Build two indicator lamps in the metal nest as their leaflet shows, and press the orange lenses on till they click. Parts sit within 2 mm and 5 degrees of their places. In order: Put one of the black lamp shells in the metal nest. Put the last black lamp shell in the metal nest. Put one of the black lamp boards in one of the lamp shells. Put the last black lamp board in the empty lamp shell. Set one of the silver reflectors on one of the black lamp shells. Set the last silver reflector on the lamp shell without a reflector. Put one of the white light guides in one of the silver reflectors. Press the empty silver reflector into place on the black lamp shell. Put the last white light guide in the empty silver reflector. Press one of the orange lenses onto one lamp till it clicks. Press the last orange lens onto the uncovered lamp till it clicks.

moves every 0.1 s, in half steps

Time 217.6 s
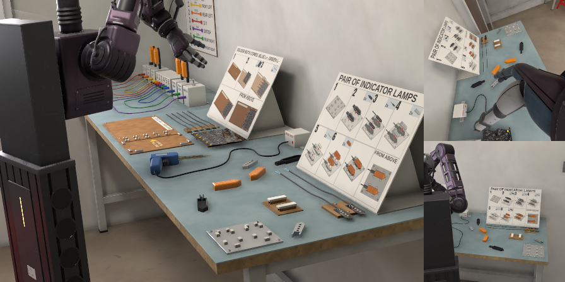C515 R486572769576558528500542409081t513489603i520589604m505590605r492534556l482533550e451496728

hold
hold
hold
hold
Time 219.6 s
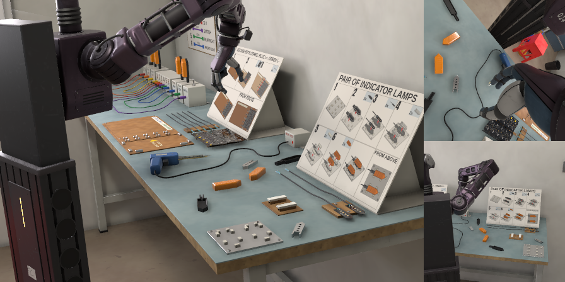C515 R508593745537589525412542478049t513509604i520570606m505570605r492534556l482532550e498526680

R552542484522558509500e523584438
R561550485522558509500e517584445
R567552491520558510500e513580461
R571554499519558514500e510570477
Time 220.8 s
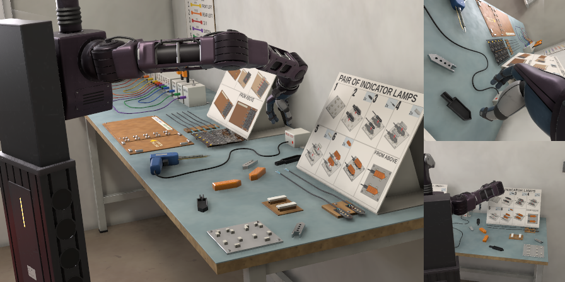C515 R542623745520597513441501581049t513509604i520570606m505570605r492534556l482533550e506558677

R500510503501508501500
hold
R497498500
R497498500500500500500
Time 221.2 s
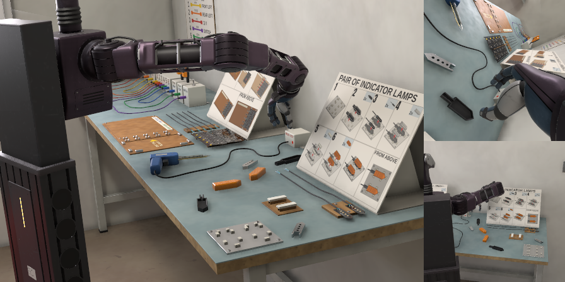C515 R543624745520597513444500583049t513509604i520570606m505570605r492534556l482533550e506559677

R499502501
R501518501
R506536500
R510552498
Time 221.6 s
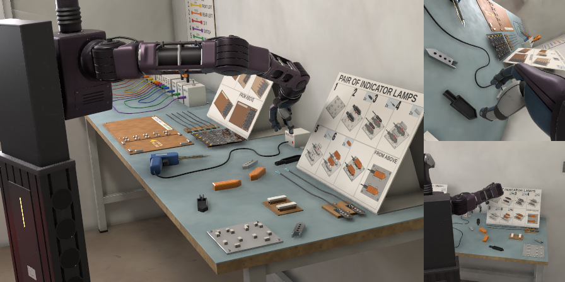C515 R544629745519597513444500583049t513509604i520570606m505570605r492534556l482533550e506562679

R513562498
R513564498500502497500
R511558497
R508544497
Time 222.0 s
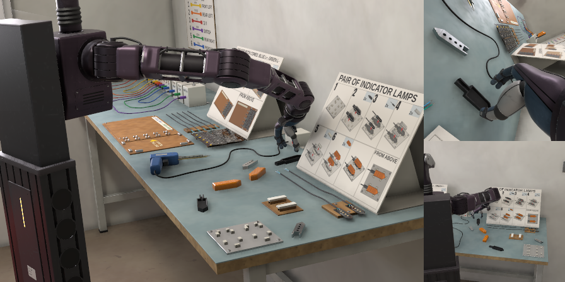C515 R547644744520597513445500584049t513509604i520570606m505570605r492534556l482533550e507570684

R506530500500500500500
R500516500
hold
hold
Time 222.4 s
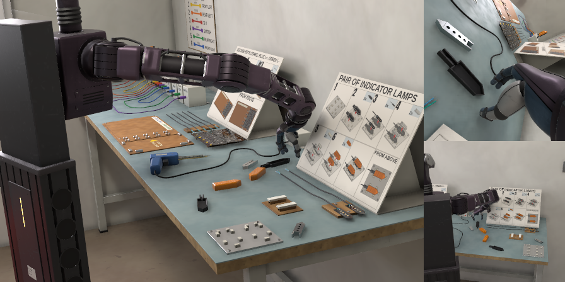C515 R548647744520597513445500584049t513509604i520570606m505570605r492534556l482533550e506574686

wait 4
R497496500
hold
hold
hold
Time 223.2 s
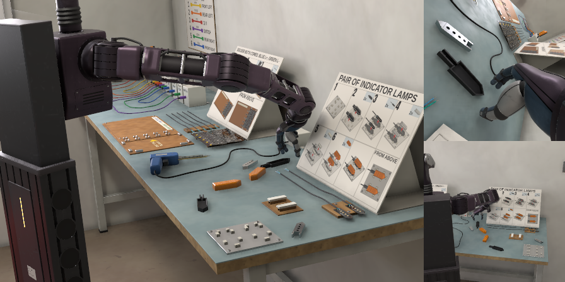C515 R548646744520597513445500584049t513509604i520570606m505570605r492534556l482533550e506574686

R483498492
R465498485500502500500
R458498478
R456500477500502500500
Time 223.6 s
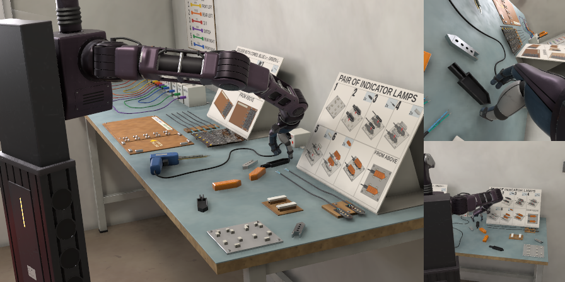C515 R542647741520597513446500584049t513509604i520570606m505570605r492534556l482533550e506571679

R464500481500502500500
R472500486500502500500
R484498494
hold
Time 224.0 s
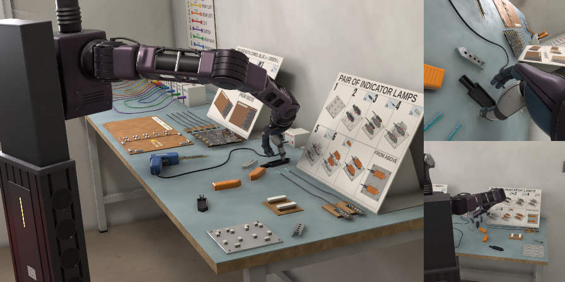C515 R536647738521597513447500585049t513509604i520570606m505570605r492534556l482533550e505569672

R497500500
hold
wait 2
R499500499t500506500i500498500m500498500r500500499
R500506500t501523496i499490499m500489498r500500498l501500498
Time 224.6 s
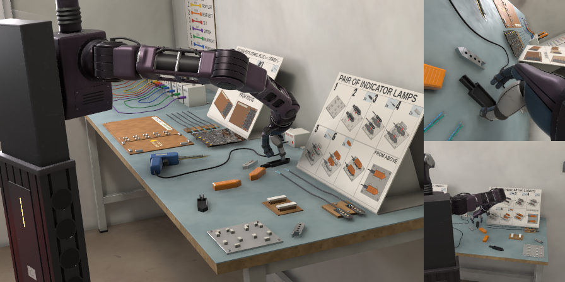C515 R536647738520597512447500585048t513510604i520570606m505570605r492534556l482533550e505569672

R500510500t500509499i500496499m500496499r500500499l501500500
R499510501t500496501m500500501r500500501
R497510500i501503500r500500501
R497508500t500492501
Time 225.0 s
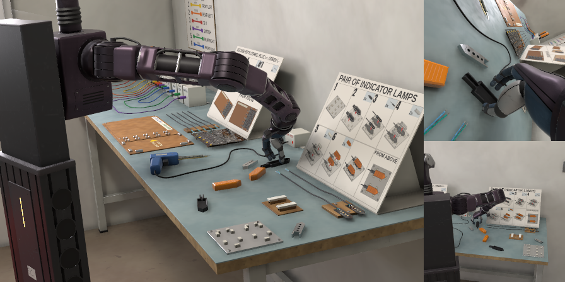C515 R537649738520597512447500585038t513515605i520565605m505566605r492534556l482533550e505571673

R499506501
R499506501
R497506500
R497498500
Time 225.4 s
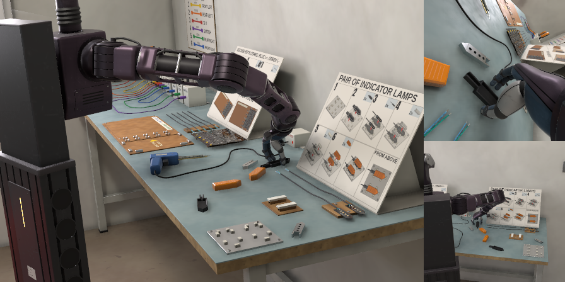C515 R537650738520597513447500585042t513512605i520566605m505567606r492534556l482533550e505572674

hold
hold
hold
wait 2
R497498495t500506500i500495501m500494500
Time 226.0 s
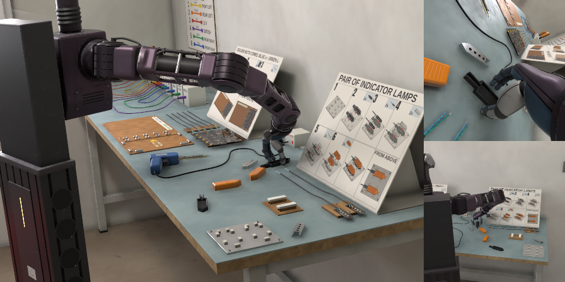C515 R537650738520597512447500585042t513512605i520566605m505567606r492534556l482533550e505571674

R497498489i500495500
Rt500506500i500495500m500494500
Rt500505500i500494500m500494500
Rt500504500i500495500m500494500
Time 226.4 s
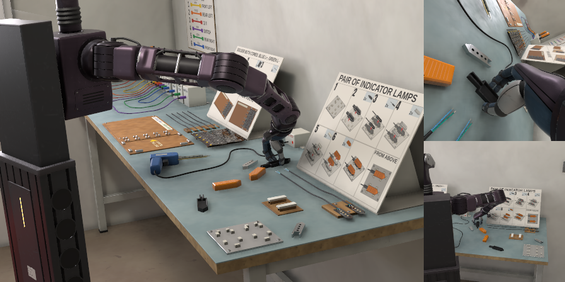C515 R536650737520597513447500585029t513519605i520560605m505559606r492534556l482533550e505571672

Rt500504500i500494500m500494500
Rt500505500i500494500m500494500
Rt500501500i500499500m500498499
Rt500509498i499497499m500496498r500500499l500500499
Rt501516495i499494497m500493496r500500497l500500498
